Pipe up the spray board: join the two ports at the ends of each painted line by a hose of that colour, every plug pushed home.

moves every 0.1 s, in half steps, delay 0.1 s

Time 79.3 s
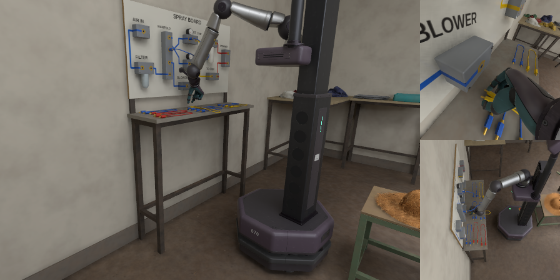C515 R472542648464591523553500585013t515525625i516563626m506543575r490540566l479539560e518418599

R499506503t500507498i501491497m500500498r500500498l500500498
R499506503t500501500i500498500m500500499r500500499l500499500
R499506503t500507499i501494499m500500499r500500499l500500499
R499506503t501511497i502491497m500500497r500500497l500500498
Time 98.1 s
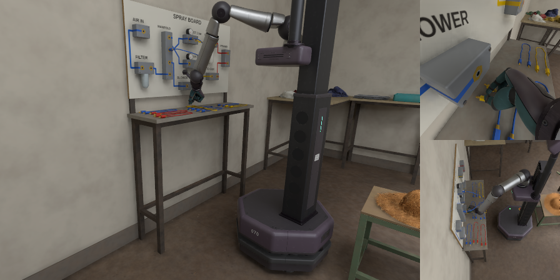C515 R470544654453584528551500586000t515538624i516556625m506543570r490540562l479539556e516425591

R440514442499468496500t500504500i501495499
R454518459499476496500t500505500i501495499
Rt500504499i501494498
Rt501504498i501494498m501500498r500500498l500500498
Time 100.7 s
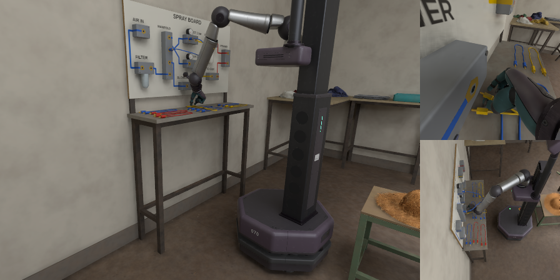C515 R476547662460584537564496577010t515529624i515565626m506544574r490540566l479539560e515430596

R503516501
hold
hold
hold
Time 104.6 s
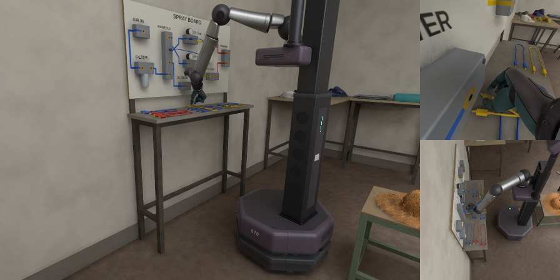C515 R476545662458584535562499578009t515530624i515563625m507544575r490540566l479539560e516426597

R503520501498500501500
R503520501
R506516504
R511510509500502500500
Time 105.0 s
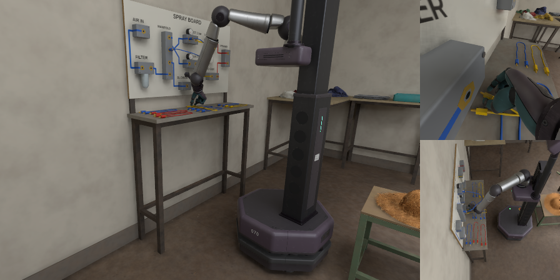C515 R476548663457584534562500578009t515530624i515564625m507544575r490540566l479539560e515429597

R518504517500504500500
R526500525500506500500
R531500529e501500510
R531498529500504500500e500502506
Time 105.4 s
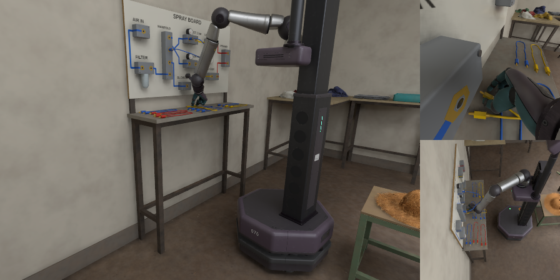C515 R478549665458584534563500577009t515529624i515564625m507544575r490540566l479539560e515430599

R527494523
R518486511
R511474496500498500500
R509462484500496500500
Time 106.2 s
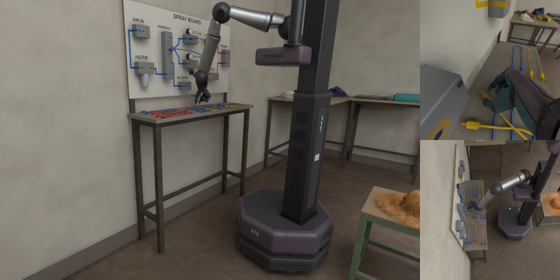C515 R483544666458584534563500578009t515529624i515564625m507544575r490540566l479539560e516423596

R504496499
hold
hold
R502498499t500499500i500502501
Rt499493501i499510502
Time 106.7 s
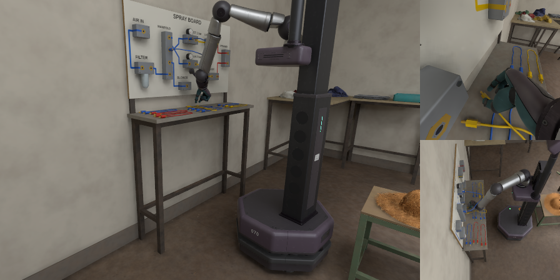C515 R483543666457584534562500579009t515529624i515564625m507544575r490540566l479539560e516423596

Rt499479502i499524502
Rt500467500i500534499
Rt501467497i501530496
Ri501518496
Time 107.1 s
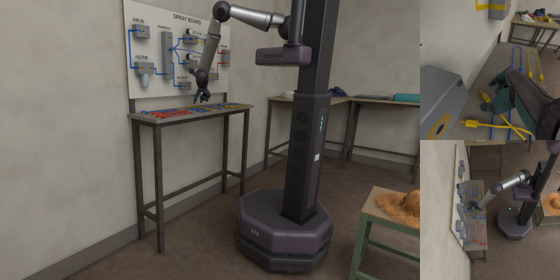C515 R483543666457584534562500579041t514510626i514588628m507544575r490540566l479539560e516423596

Rt500489498
hold
hold
R500494494500498500500t500514502i500486502
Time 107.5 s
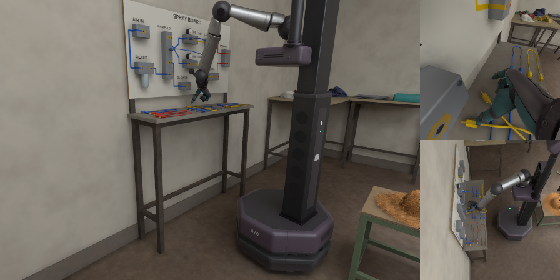C515 R483543666457584534562500579072t515488623i515606624m507544575r490540566l479539560e516423596

R497490486499496498500t500517500i500482498
R494486477496492495500t500515498i500484496
R493482468496490493500t500510492i500487484
R489480462495490491500t501511485i501489485
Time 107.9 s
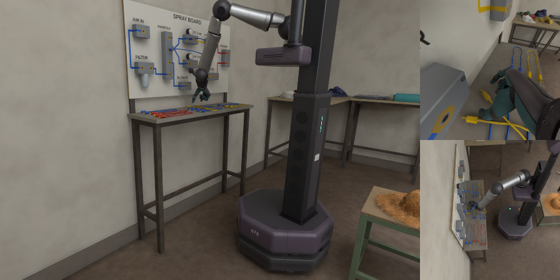C515 R482542663458585532560500580045t515505622i515586621m507544575r490540566l479539560e517421595

R483480457495488491500t501509486i501490490
R476484455493488492500t501511490i501490497
R472492457493488492500t501511496i501489500
R466502463493488492500t501509498i501494499
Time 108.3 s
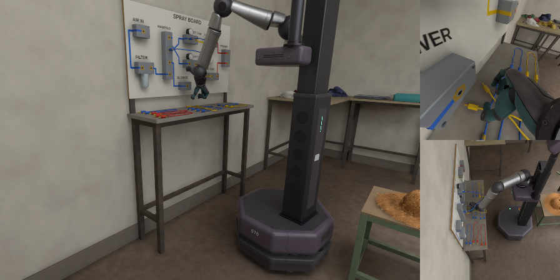C515 R480539657460587527555499583027t516516608i516573608m507544575r490540566l479539560e518417595

R464514470495488491500t501508500e498512505
R469524479495488491500t500499499i501497498m500499499l500500499e494524506
R478530486496490493500t499498500i500497500m500499500l500499500
R489530491496490493500t500501500
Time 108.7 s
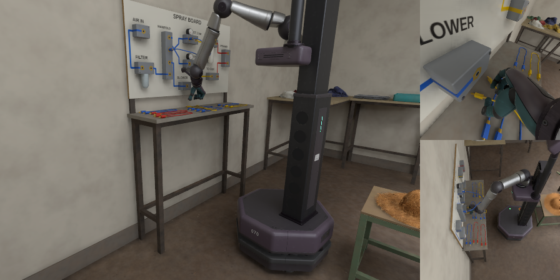C515 R474542652463590521549499587014t517525606i518566607m507544574r490540566l479539559e518418596

R497526497
R500516500497496497500t501504500
R502508499t500503499i500497499m500500499
Rt500507497i501493497m500500497r500500497l500501498
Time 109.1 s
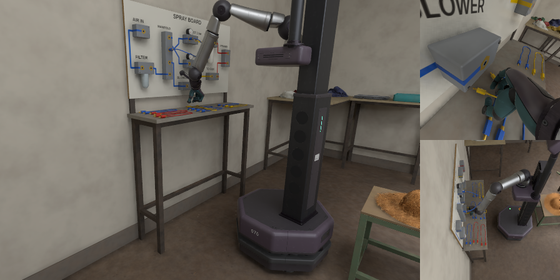C515 R473546651465592519546500589011t517527607i518564607m507543574r490540566l479539560e517421597

Rt500501499i500499499m500501500r499500500l500501500
Rt500499501i499503501r500500501
hold
hold
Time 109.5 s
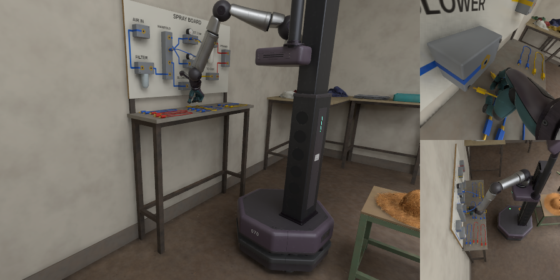C515 R473546651465592518546500589007t517530605i518562606m507544573r490540565l478539559e517422598

hold
R504514511
R505530520
R505540520
R503536514
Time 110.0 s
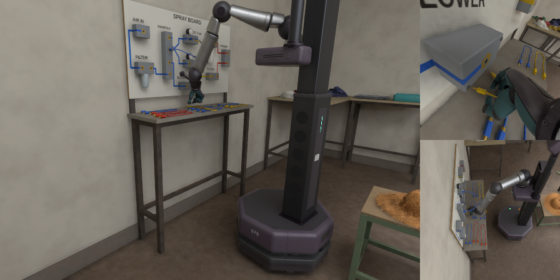C515 R473548652465592518546500589010t517529606i518564607m507544574r490540566l478540560e516423598

R504532505
R503526501500498500500
R503518501
R503510501
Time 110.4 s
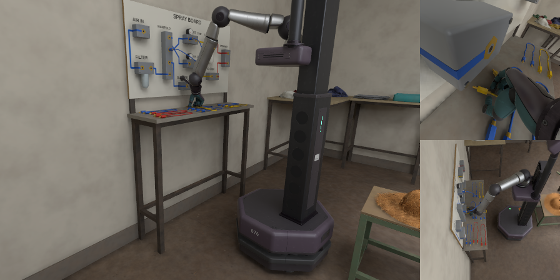C515 R473553654465592518546500589010t517529606i518564607m507544574r490540566l478540560e516429600

hold
hold
hold
Rt500505501i500496501
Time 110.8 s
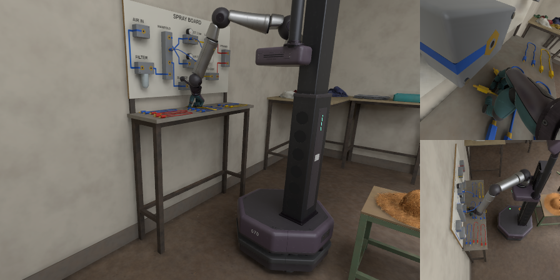C515 R473554654465592518545500589010t518529606i518564607m507544574r490540566l478540560e516429600

hold
Ri501495500
Ri501495500
Ri500495500
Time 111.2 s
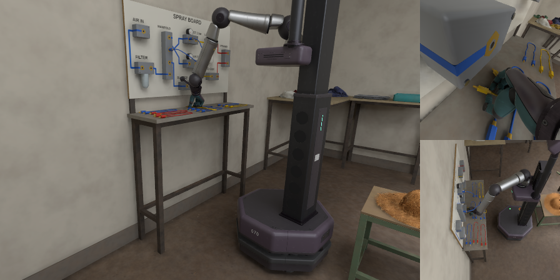C515 R473554654465592518545500589004t518533606i518561608m507544574r490540566l478540560e516429600

Ri500495500
Rt499497500i500495500
Ri500495500
Rt499501500i500499500
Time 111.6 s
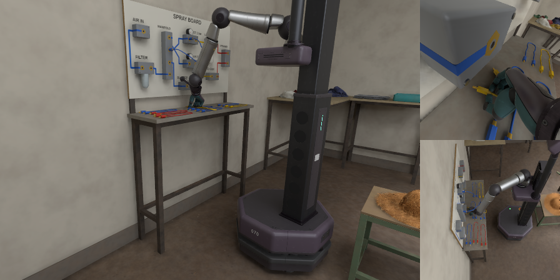C515 R473554654465592518545500589001t518534606i519556608m507544574r490540566l478540560e516429600

Rt500506499i501497498m500500498r500500498l500500499
Rt500510497i501494496m500500497r500500497l501500497
Rt501510495i502492495m500500497
R504502499t501510496m500500497r500500497l501500497
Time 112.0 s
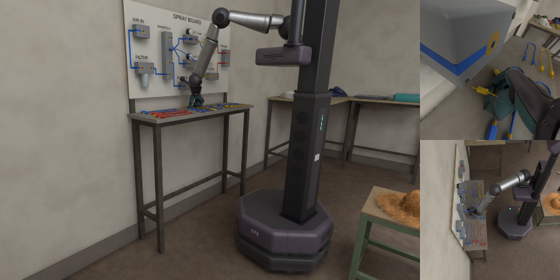C515 R473554654465592518545500589000t518535606i519553607m507544572r490540565l479540558e516429600

R504494499m500500497r500500497
R504486499m500500497l500500498
R502474499m500500497r500500497l500500498
R502464499t500506497i498494497m500500497l500500498
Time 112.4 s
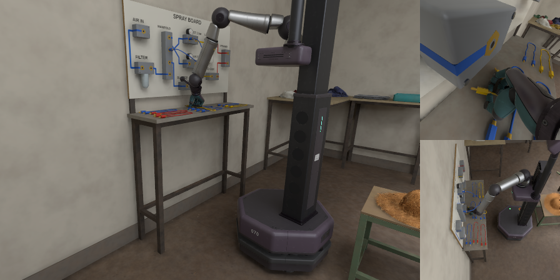C515 R473554654465592518545500589000t518536606i522553607m507544569r490540561l479540555e516429600

R502456499t500503499i497497499m500500497r500501497l500501498e507462496
R502458499m500500497l500501498e506466494
Rt501504498m500501498
R502484499i501496498r500501499l500501499
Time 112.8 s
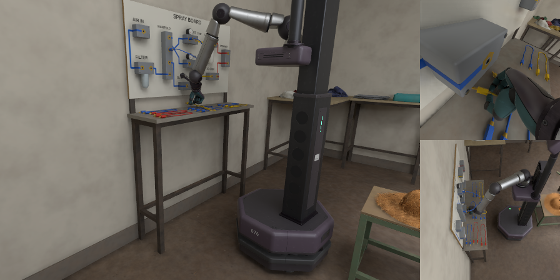C515 R473548654465592518545500589000t517535606i519553608m507544565r490541558l479541553e516424600

hold
hold
Rt501505498r499501499
hold
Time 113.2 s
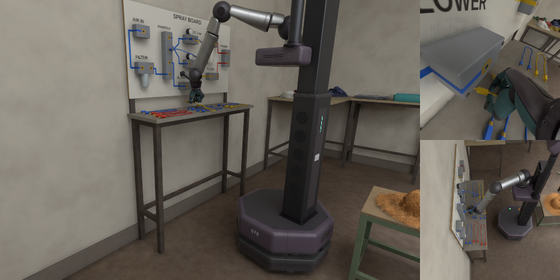C515 R473547654465592518545500589000t517535606i519553608m507545564r490542557l478541552e517422599

hold
R519490494499502509500
R540482486500502517500
R565470480495504529500
R583464476493504534500e505472380
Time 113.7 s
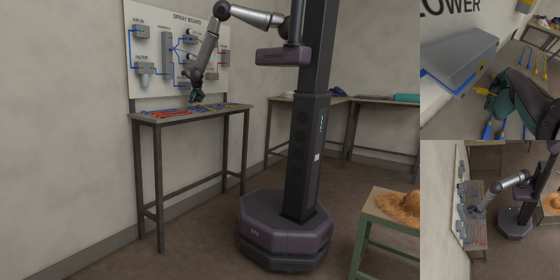C515 R475546653462591518546502589000t517536606i519553608m507545564r490542557l478542552e517421597

R582464480490504531500e507494354
R583472490490506520500e508486419
R566472496491506516500e515450533
R553472501493504515500e520430601
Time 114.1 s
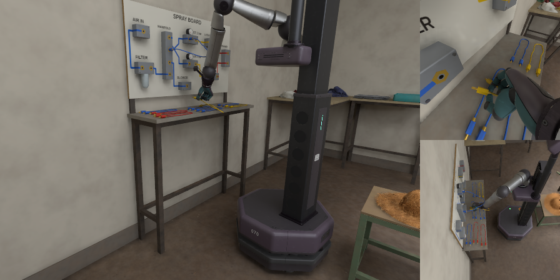C515 R486541649448584515545513588000t517536606i519553608m507545564r490542557l478542552e518418578

R544472500493500515500e524430614
R548468498493498517500e530440606
R568454502486500520500e550426622
R589434507478500522500e578406640
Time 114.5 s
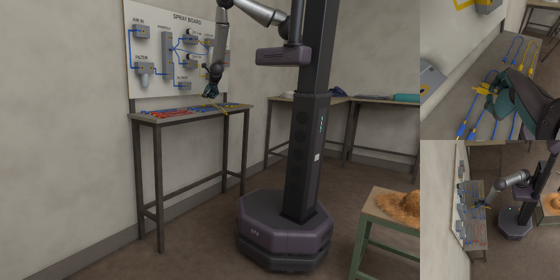C515 R493537650443581513546519587000t517536606i519553608m507545564r490542557l478542552e521407594

R598412513469500521500e611384644
R596396514464498519500i501495498e641372627
R582382512462498517500t501506497i501494497
R569374510460498514500t501507496i501493496m500500499r500501499l500500499
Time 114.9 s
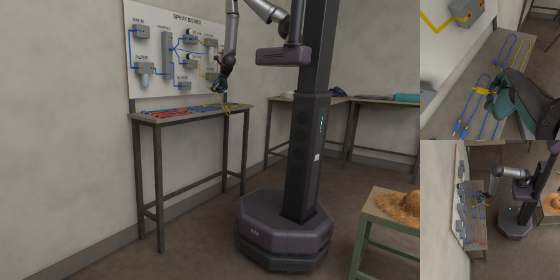C515 R507525651434575502544536582000t517536606i519553608m507545564r490542557l478542552e535391615

R554366511460500512500t501509496i501492496
R539360510456500509500i501492495
R524356509456502507500t501510495i501491495
R509354508455502505500t502510495
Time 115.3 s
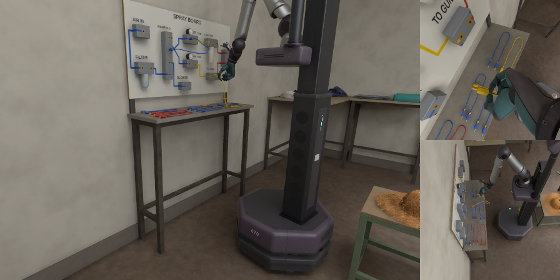C515 R515507652429570489541554574000t517536606i520553608m507545563r490543556l478542551e564371623

R489352506455502505500
R472354505455502505500
R454358503454504507500
R439364502455506509500
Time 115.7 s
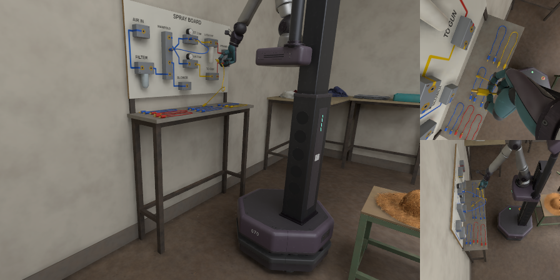C515 R516482653427562473541572556000t517536606i522552608m507545563r490543556l478542551e584360615

R423374503458506512500
R413386505461506516500e501504516
R411402505466506518500
R415420506468506517500
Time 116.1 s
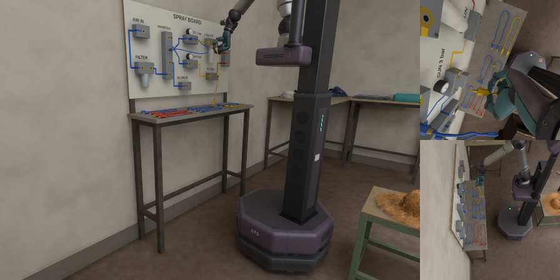C515 R505462653422551463538585536000t517536606i522552608m507545563r490543556l478542551e587359612

R427440504474506515500
R444456502481504513500
R466474501
hold
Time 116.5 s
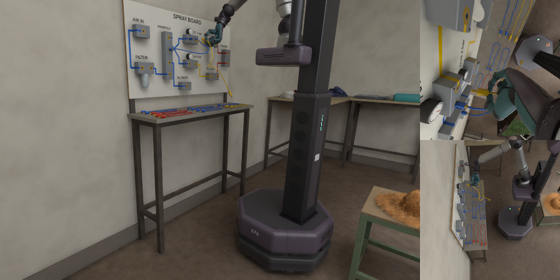C515 R492451654418538458532592521000t517536606i522552608m507545563r490543556l478542551e585361617

R496494499t502508496i499493496
R500496500498500501500t501505498i498496498
R502498499
hold
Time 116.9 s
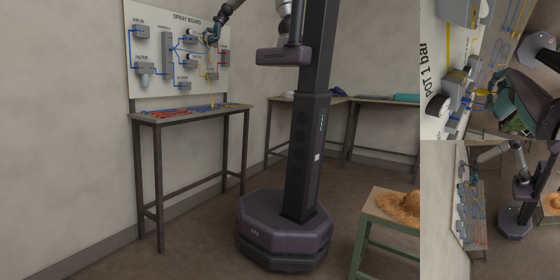C515 R490449654417536458530593520000t517536606i522552608m507545563r490543556l478542551e585361618

Rm500500501r500500501l501500501
hold
hold
hold
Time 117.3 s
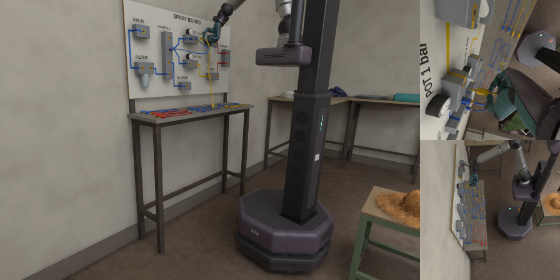C515 R490449654417536458531593519000t516536606i519553608m507545563r490543556l478542551e585361618

R506500498
hold
hold
hold
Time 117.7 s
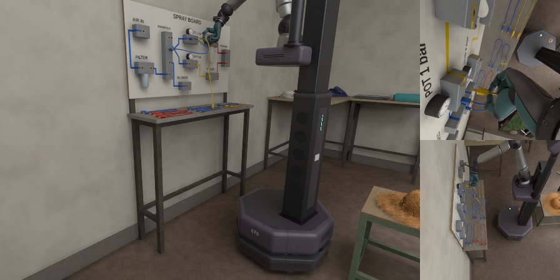C515 R490449654417536458531593519000t516536606i519553608m507545564r490543557l478542552e585361618

R502498499
hold
hold
hold
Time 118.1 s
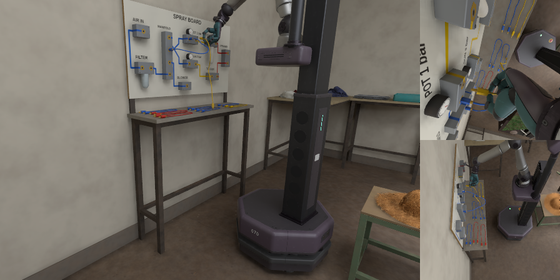C515 R490449654417536458531593519000t516536606i519553608m507545564r490543557l478542552e585361618

R501498502497498497500
R498500505493494492500
R494502508490492489500
R492502509487490487500
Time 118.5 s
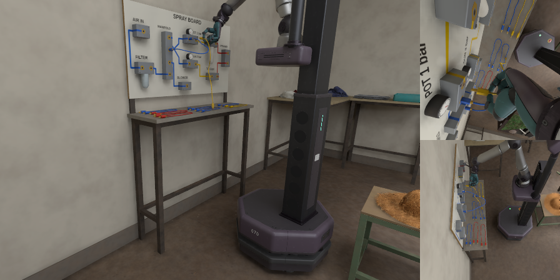C515 R490449654418537456532593518000t516536606i519553608m507545564r490543557l478542552e584361619

R492502509487490486500
R492502509489490487500
R492500509492492490500
R491500510
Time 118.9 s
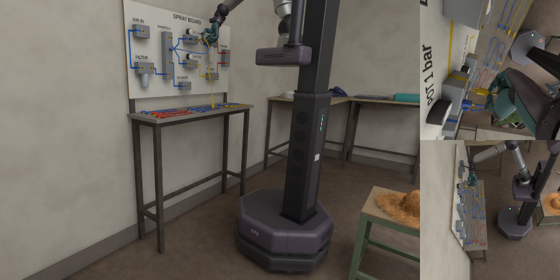C515 R488450655423539450538592514000t516536606i519553608m507545564r490543557l478542552e580364624

R491498510
R490500508
R490498508
R492498507
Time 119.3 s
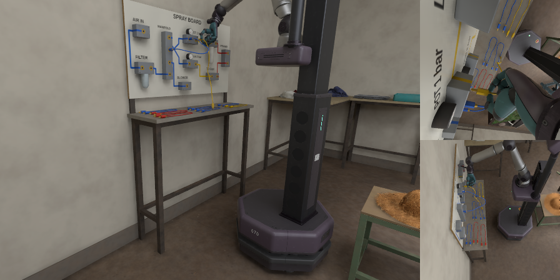C515 R486450657425540447540591513000t516536606i519553608m507545564r490543557l478542552e578366626

R494498508
R494498508
hold
Rt503506497i501493496r500500499
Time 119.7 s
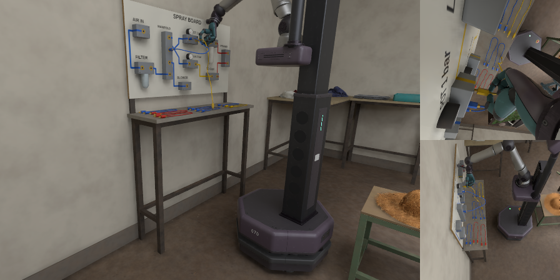C515 R485450658425540447540591513000t516536606i519553608m507545564r490543557l478542552e577367627

Rt503507497m500500499l500500499
Rt503508496i502492495
Rt503509496i502491495
Rt503510495i501490494
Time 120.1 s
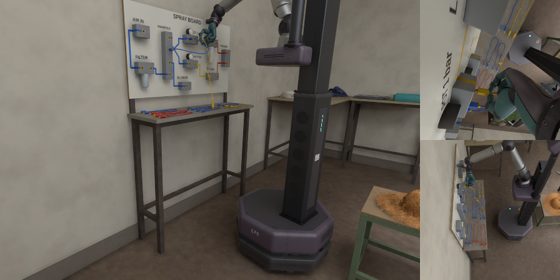C515 R485450658425540447540591513000t515537606i520553608m507545563r490543556l478542551e576368628

hold
R497494503501502502500t503512493i498488492
R492492507508512510500t504518489i499483488m500500501l500500501
R490492508514520516500t504520487i500481485
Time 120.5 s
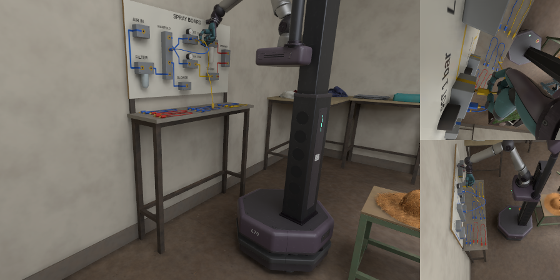C515 R485450658425540448540591512000t516538605i522553608m507545563r490543556l478542551e576368628

R489492510513518514500i503480485
R489492512510512509500m500500499l501500500
R486490515
R485492518
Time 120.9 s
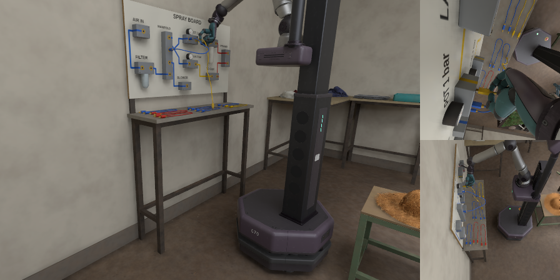C515 R484450659418538456535593514000t514539604i519554608m507545563r490543556l478542551e578365625

R482492521
R481494524
R481494524
hold
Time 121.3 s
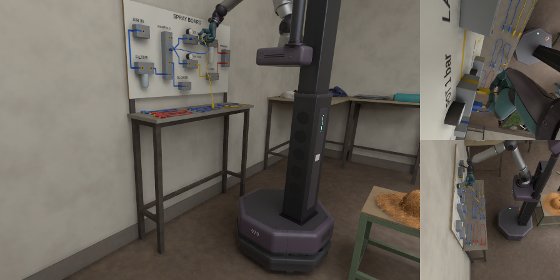C515 R483449659418538457535593514000t514540604i519554608m507545562r490543556l478542551e578366625

hold
hold
R483492518
R491492510
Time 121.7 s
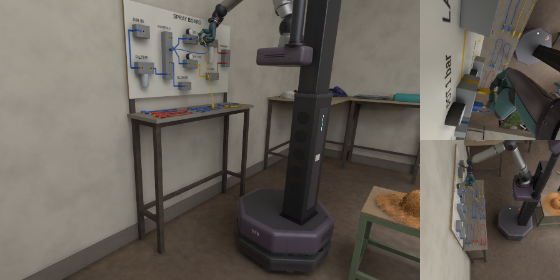C515 R483450660418538457535593514000t513540604i519555608m507545562r490543556l478542551e577366625

R496492499
R499492496
hold
R495494504
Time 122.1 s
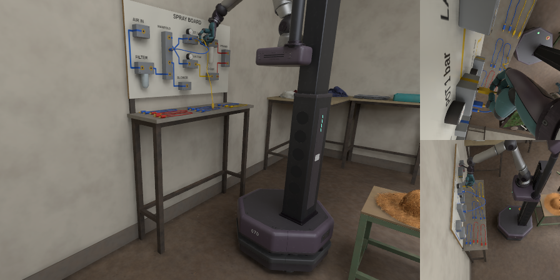C515 R483449659417538458535593514000t515540604i519554608m507545562r490543556l478542551e578365624

R491492510
R486492515
R484492520t505516491
R481492524
